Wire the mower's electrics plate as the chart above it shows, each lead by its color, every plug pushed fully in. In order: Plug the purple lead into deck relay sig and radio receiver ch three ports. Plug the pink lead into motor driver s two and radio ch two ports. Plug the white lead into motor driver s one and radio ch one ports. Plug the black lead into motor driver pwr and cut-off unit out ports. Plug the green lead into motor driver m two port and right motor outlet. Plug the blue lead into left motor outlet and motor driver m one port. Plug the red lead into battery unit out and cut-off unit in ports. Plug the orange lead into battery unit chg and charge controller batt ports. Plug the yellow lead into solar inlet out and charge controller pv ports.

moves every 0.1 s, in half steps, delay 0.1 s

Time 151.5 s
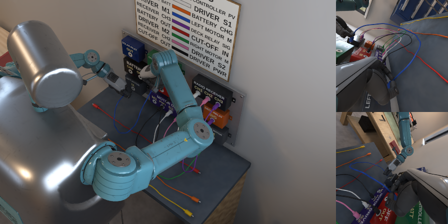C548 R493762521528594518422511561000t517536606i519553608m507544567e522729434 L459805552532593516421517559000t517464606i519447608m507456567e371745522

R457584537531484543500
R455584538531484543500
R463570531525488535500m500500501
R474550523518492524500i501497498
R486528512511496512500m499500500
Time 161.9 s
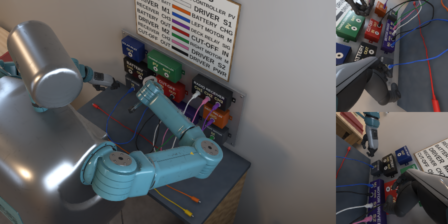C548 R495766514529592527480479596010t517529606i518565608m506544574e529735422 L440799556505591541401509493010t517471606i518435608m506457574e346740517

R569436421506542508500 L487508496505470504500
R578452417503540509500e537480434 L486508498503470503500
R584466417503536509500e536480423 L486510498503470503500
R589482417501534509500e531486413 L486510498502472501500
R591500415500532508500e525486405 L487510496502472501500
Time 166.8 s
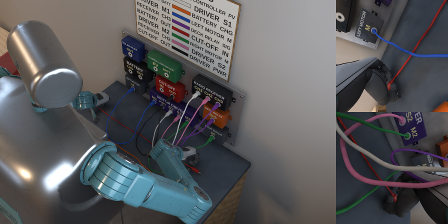C548 R528825472531593479563496578010t517529606i518565608m506544574e521758397 L427825552473593526437504422009t517470606i518435608m506457574e357764498

R505500497500496500500t501500500
R505500497500494500500
R504502499
R502504501
hold
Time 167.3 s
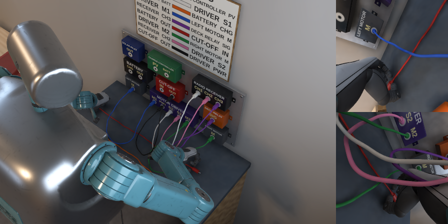C548 R529825472532593480560496580010t518529606i518564608m506544574e522757396 L427825552473593526437504422010t517470606i518435608m506457574e357764498

Rt500500501 Lt502501501i500501500
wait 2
Rt500505500i501495500 Lt501495500i500505500
hold
R503504499 Li500505500
Ri500495500 Li501505500
Ri500495500 Li501505500
Rt500501500 Lt500499500i501505500
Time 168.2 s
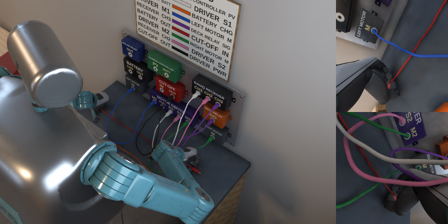C548 R529825472532593481560496580003t517534606i519560607m506544574e522757396 L428825552473593526437504422002t518466606i518440608m506457574e357764498

Rt500502500i500496500 Lt500498500i500505500
Rt500503500i500496500 Lt500497500i500504500
Ri500496501 Li500504500
Rt500499500i500499500 Lt500500499i500501500
Rt501502499i501498499m500500499 Lt500497498i500503498m500500497
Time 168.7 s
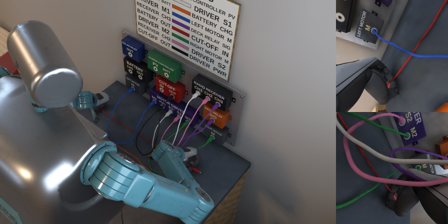C548 R529825472532593481560496580000t517536606i519555608m506544574e522757396 L428825552473593527437504422000t518464606i519446608m506457574e357764498

Rt501503498i501497498m500500497 Li501503498
R499500497 L498500499m500500497
R498496499m500500497 L498494499m500500497
R500484500m500500497 L498484499i500503499m500500497
R500468500t500501500i500499500m500500497 L500470500t500499500i500502500m500500497
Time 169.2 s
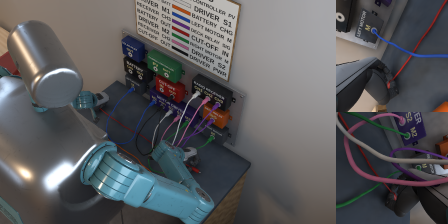C548 R529825472532593480560496580000t518536606i519554607m506544571e522757396 L427825552473593526437504422000t518464605i519446607m506457570e357764498

R500462500m500500497 L500464500
R502466501 L500464500
R502476501t500502499i500498499 L500476500t500498499
hold
R500498500 L500498500
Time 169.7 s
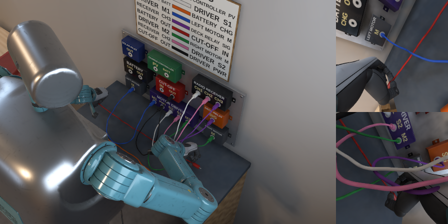C548 R529817472532593480560496580000t518536606i519554608m506544567e525755395 L427817552473593526437504422000t518464606i519446608m506457568e355762499

Rt500503499i500497499
hold
Rm500500499
Rt501504498i501497498m500501498
hold
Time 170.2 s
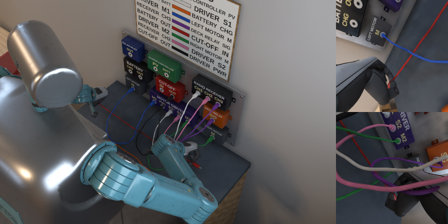C548 R529816472532593480560496580000t518536606i519554608m506544567e525755395 L427816552473593526437504422000t518464606i519446608m506457568e355762499

R492498491498494499500 L494496492498506499500
R479492479497486501500m500500499 L486492479499514497500
R456484459496472501500e521484458 L467484456499528497500e429462505
R434476438494456500500e527476441 L452476431499544496500e399434508
R418470426491448501500e525474434 L447470421497554495500
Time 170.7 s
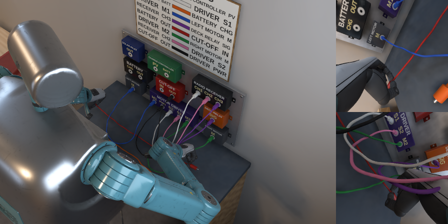C548 R525815467534592482551498586000t518537606i519554608m506545565e527754390 L424815547477593529429504430000t518464606i519446608m506457568e347758500

R412470427489446503500e518474443 L450466419495558494500
R413466456489454503500e511486478 L474458442490554497500t500497499i500503499
R416460495488464505500 L508450473485550502500
R427446532488470505500 L543442503482546505500m500499499
R442430558488474505500 L567434521482544503500t501496498i501504498m500499498
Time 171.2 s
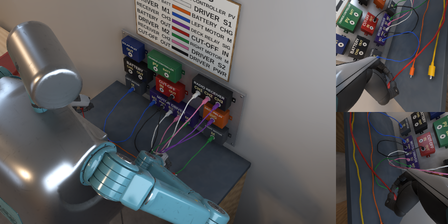C548 R502805454538592490510507599000t518537606i519554607m506545565e531749381 L417804531495595530404504471000t517464606i519447608m506457568e328734507

R460416569489474503500 L581434523485544500500
R476408570491472503500e513464588 L586440518487546494500m500500498
R493404571494470505500 L584450513492546491500
R505404573495468503500 L582458511495544488500
R511402573497466503500 L579466510500544485500
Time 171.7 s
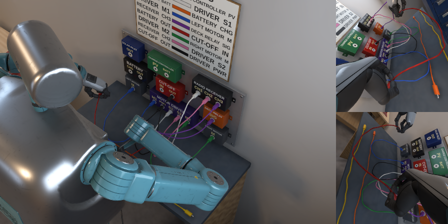C548 R493783471538592492484515598000t518537606i519554607m506545565e532743403 L438789535506598519401504512000t518464606i519447608m506456565e341731519

R517398574497464503500 L577472509503544484500
R523398576497462503500 L572478510507542483500
R526400577499460504500 L568482511510540482500
R531404577499460502500 L558490514509532486500
R533408575500458500500 L546496521507522490500
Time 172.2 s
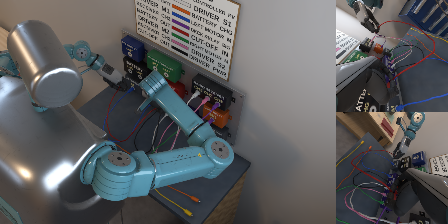C548 R497756492537593502452517586000t518537606i519554607m506545565e536726418 L458782538526595516414516549000t518464606i519447608m506456565e359737524

R531418568500458500500 L535500523504512495500
R529430561500462500500 L525504522503506499500
R522450544502474501500 L516504517t500496499
R511472524503486499500 L509502511t500497499i500502499m500500501
R503490509503494499500 L505500506m500500502
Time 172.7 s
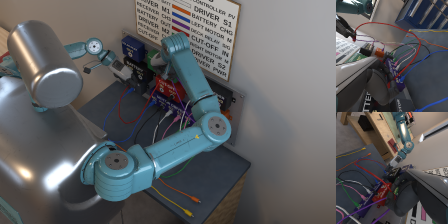C548 R505736510533593513426517565000t518536606i519554608m506545565e533713429 L468782544532593515422517559000t518464606i519447608m506456565e370740526

L501500503
R500500500500500500500 Lm500500502
hold
hold
L500500500
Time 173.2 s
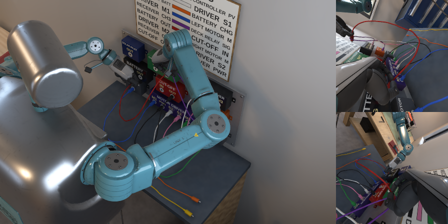C548 R505735511533593515424517563000t519536606i519554608m506545565e532712430 L468782545532593516421517559000t517464606i519447608m506456567e371740526

hold
hold
hold
hold
hold
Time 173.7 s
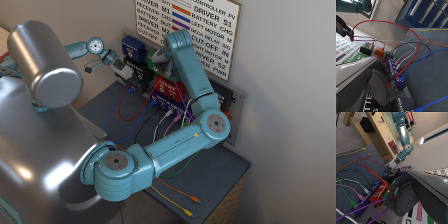C548 R505735511533593515424517563000t519536606i519554608m506545565e532712430 L468782545532593516421517559000t517464606i519447608m506456567e371740526

hold
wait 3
R494498498497512501500
R489498495496526505500
R482498490494540506500
R479498487493550508500
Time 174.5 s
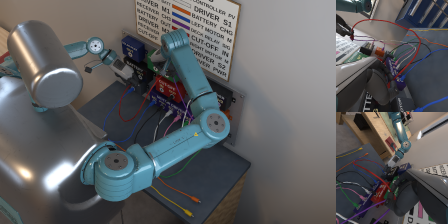C548 R504735510532594508433517572000t519536606i519554608m506545565e532712430 L468782545532593516421517559000t517464606i519447608m506456567e371740526

R478496489493554510500
R480494490494554513500
R480494490493552515500
R480494490495550517500
R480492492496538513500
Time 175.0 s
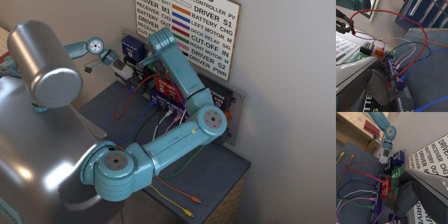C548 R498734506521597489472517595000t518536606i519554608m506545565e530711433 L468782545532593516421517559000t517464606i519447608m506456567e371740526

R479492493497526510500
R483494495498514506500
R487496496499506502500
hold
R498500499500502500500
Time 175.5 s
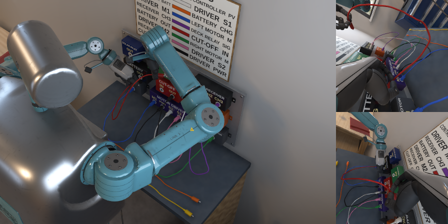C548 R493732504512598484489517598000t518537606i519554608m506545565e528711435 L468782545532593516421517559000t517464606i519447608m506456567e371740526

R500500500
hold
hold
hold
hold
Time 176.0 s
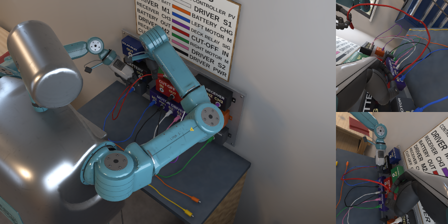C548 R493732504512598484489517598000t518537606i519554608m506545565e528711435 L468782545532593516421517559000t517464606i519447608m506456567e371740526

hold
hold
hold
hold
hold
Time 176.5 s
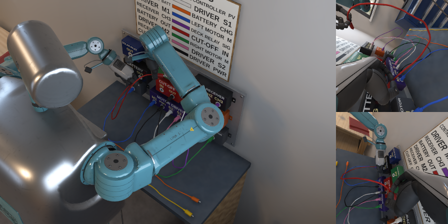C548 R493732504512598484489517598000t518537606i519554608m506545565e528711435 L468782545532593516421517559000t517464606i519447608m506456567e371740526

hold
hold
hold
hold
hold
